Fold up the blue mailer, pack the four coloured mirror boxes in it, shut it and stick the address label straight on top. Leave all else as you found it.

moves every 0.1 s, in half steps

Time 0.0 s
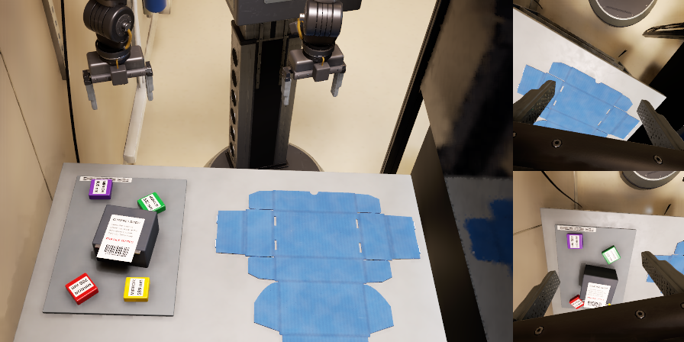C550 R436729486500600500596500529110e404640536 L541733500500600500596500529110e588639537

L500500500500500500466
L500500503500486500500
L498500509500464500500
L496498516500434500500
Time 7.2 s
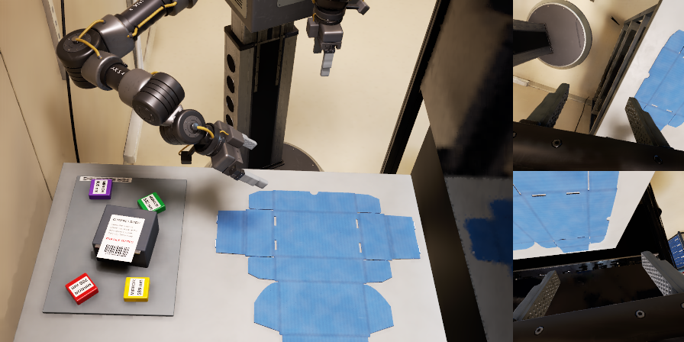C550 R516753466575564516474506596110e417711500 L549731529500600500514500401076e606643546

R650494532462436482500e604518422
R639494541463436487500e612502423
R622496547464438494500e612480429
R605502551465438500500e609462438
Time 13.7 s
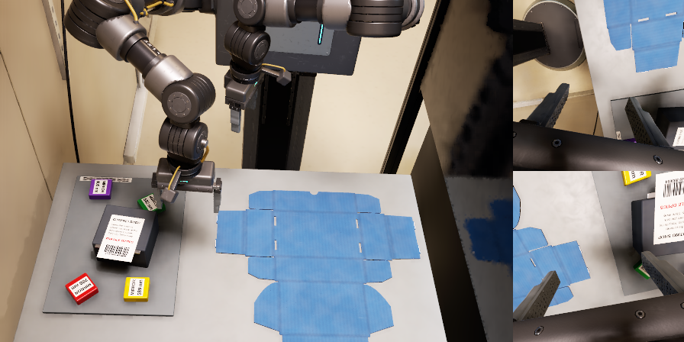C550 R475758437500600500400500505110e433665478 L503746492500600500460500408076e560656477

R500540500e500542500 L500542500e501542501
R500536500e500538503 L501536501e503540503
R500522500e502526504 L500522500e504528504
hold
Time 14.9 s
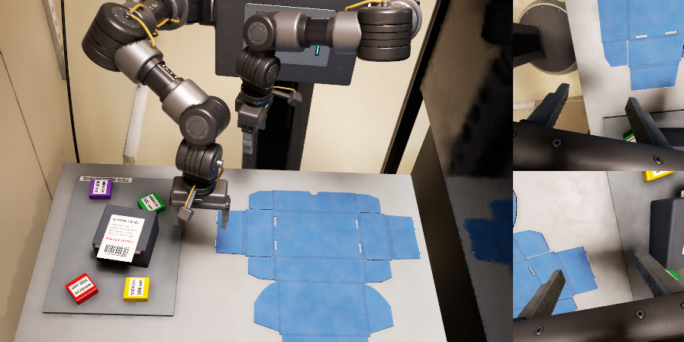C550 R481769435499600500400499504094e441677475 L510756487502600500466500406076e566667474

R597576472499494507460 L604562417500476494500
R594572472499496507460 L604562417500476494500e583538463
R577558479500496506460 L603560418498476493500
R556542486500496503460 L602558420498476493500
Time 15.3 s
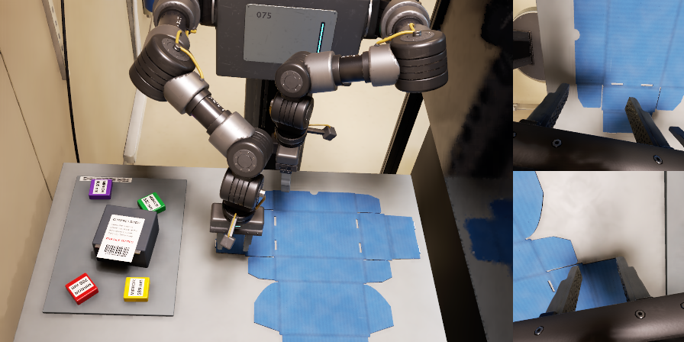C550 R500784429493600501400493500040e462688468 L533769468506600500484501401076e583675466

R528522493499498501460 L602560420497476494500
R511510497499500501467 L599558422497478494500
L584548433497482494500
L560534452498486496500
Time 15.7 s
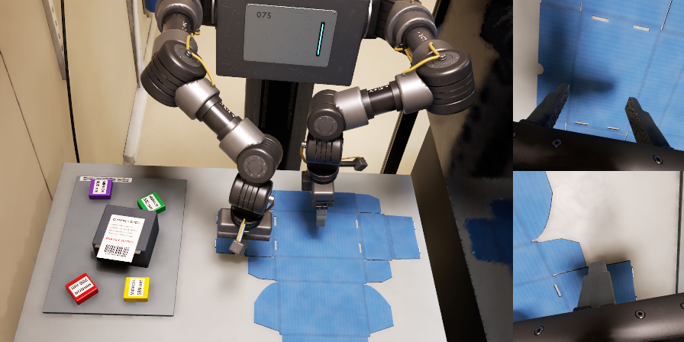C550 R503786428492600500400492500000e468690467 L550779455509600500497501400076e598683462

L532518475e517506499
Le501498501
L500500500499500499500
hold
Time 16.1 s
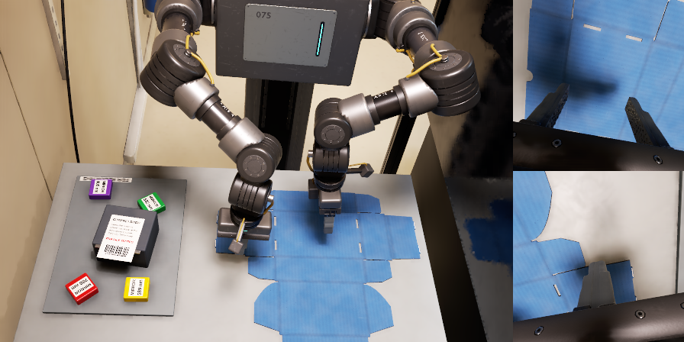C550 R503786429493600500400493500000e467690467 L554782452510599500500500400076e600684462

hold
R504510496 L508524494
R507522493 L518550489
R507532493 L521568492
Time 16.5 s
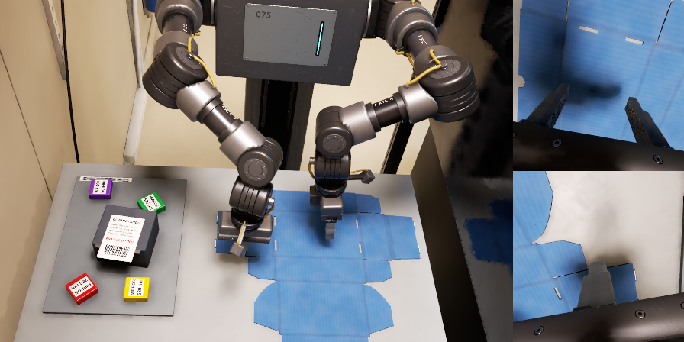C550 R504789428493600500400493500000e469692467 L556788450511599500500500400076e601688461

R505534494500498497500 L517564496
R503534497 L508550500
R499532499 L503534500
R501530501 L499524501
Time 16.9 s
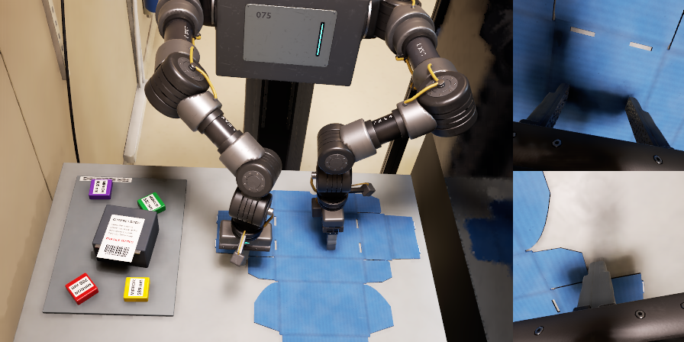C550 R504796427494600500400494499000e469697466 L558797450511599500500500400076e601696459

R506526500 L499520501
R508518500
R510508498
R510502498
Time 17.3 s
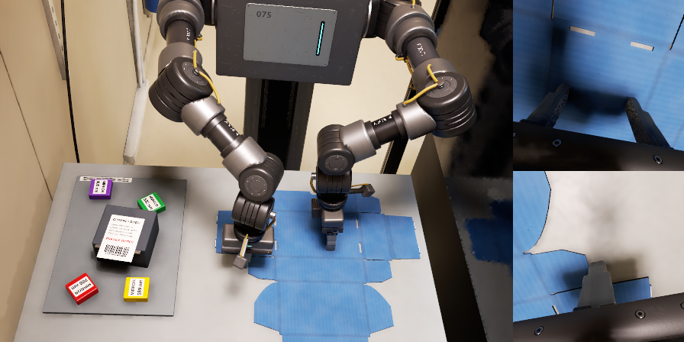C550 R506798427494600500400494499000e471700466 L558798450510599500500500400076e601696459

R510498498
R507492498
R507484498500500500500 L500514500
R510476498
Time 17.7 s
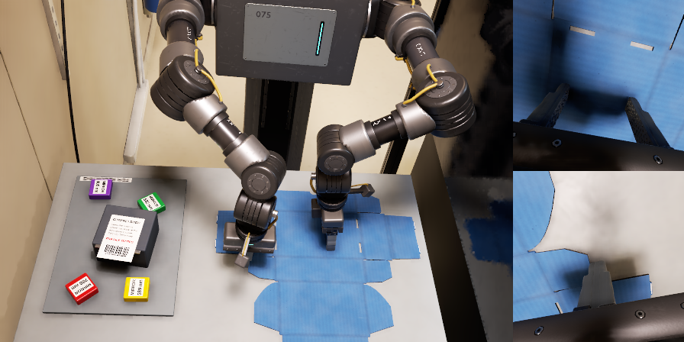C550 R506796427493600500400493500000e472699466 L558798450511599500500500400076e601696459

R514470499
R520464499
R525462499
R534462499
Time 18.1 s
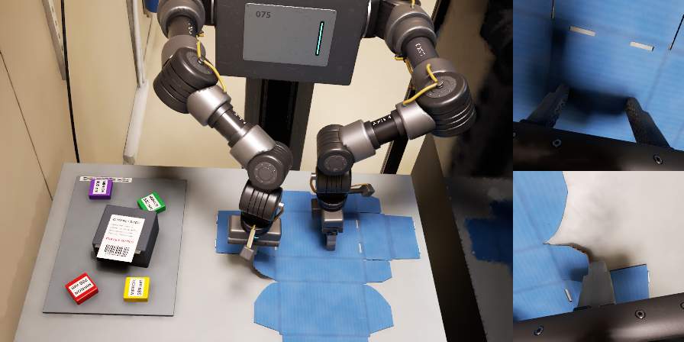C550 R509790427493600500400493500000e474695467 L558798450511599500500500400076e601697459

R542466498
R552476499501500490500
R562490500501500482500
R569510499500498473500
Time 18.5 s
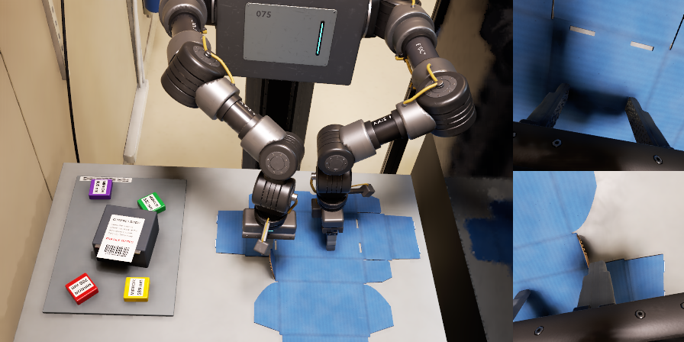C550 R517784427498600500400498500000e477692468 L558798450510599500500500400076e601697459

R569530499500498470500
R559536498500500467500e468538490
R548544498500502467500e463544490
R531546499500500470500
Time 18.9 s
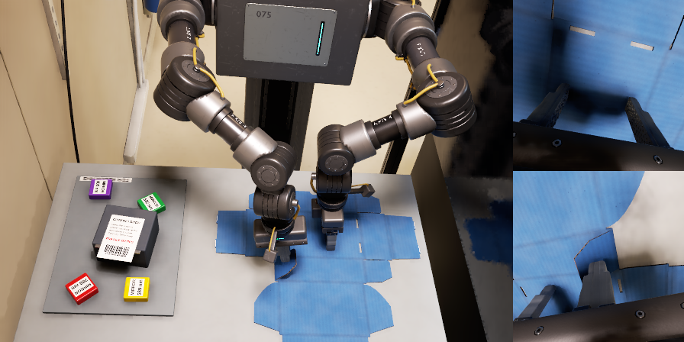C550 R531792427521598500402521500000e473700466 L558798450510599500500500400076e601697459

R517542496500500476500
R506530497501500484500
R500518497
hold
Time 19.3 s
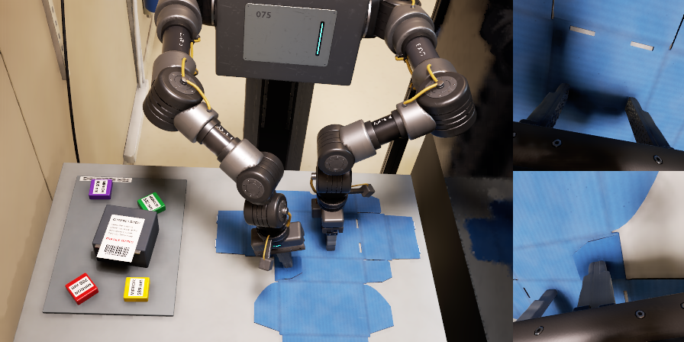C550 R532797427530595500405530499000e467706465 L558798450510599500500500400076e601697459

R496498499
R487460505502500507500
R475418515501500514500
R465398533499500516500
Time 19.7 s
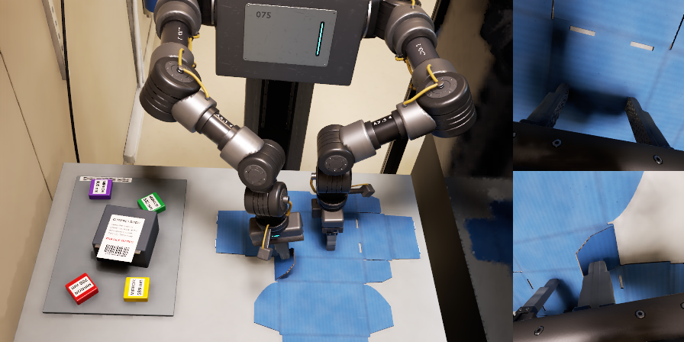C550 R529786429525597500403525500000e466700466 L558798450510599500500500400076e601696459

R451406553501500517500
R441428570501500517500
R437448586501500517500e448434520
R437472597502500518500
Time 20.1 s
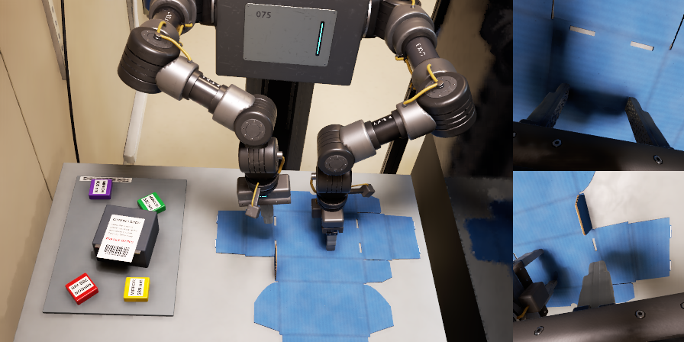C550 R519774442516599499401516500000e456685469 L558798450510599500500500400076e601697459

R440490603502498518500
R443512606502498518500
R449532603502500518500
R460560591504500517500
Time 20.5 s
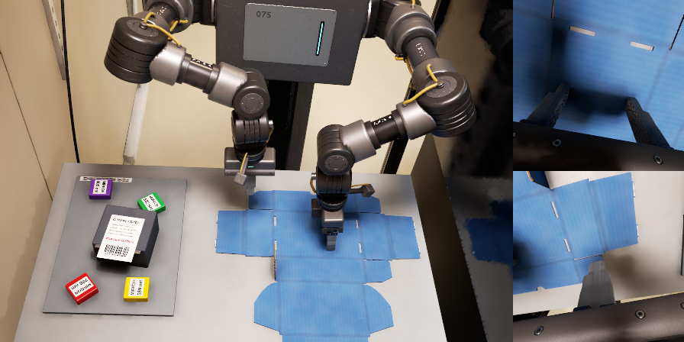C550 R507776465502600499400502499000e450681471 L558798450510599500500500400076e601697459

R470582573502500515500e531540485
R483584545501500514500
R492566520500500511500
R497538506
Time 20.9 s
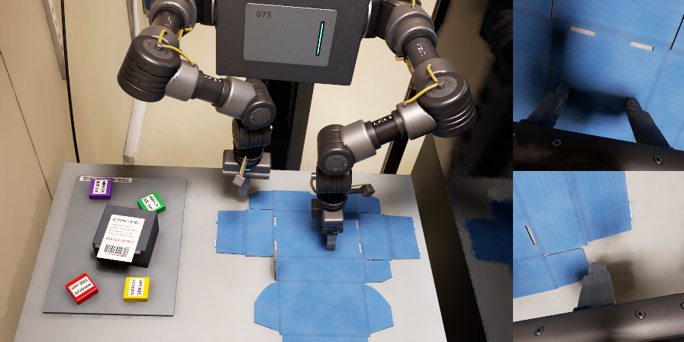C550 R504791473494600500400494499000e456689468 L558798450510599500500500400076e601696459

hold
hold
R501502499
hold
R501512496
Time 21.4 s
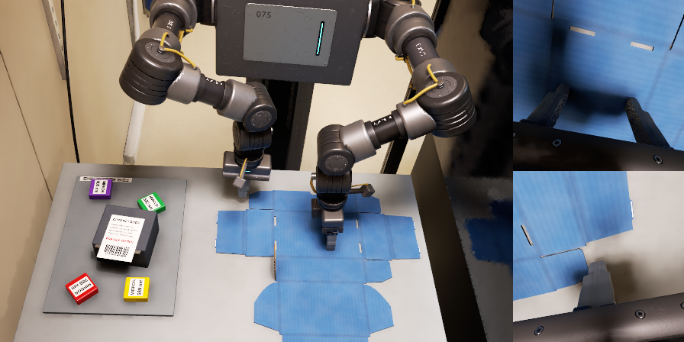C550 R504791473494600500400494499000e457691468 L558798450510599500500500400076e601697459

R503528494501500501500
R504538496
R506536497
R506524497
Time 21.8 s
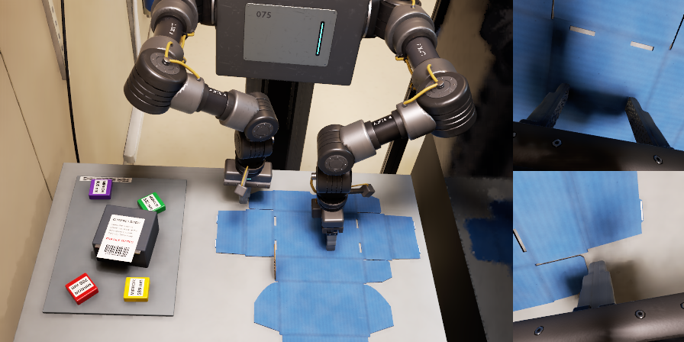C550 R505798473493600500400493499000e458696466 L558798450510599500500500400076e601696459

R508512497
R510504498
R513502498
R511498500
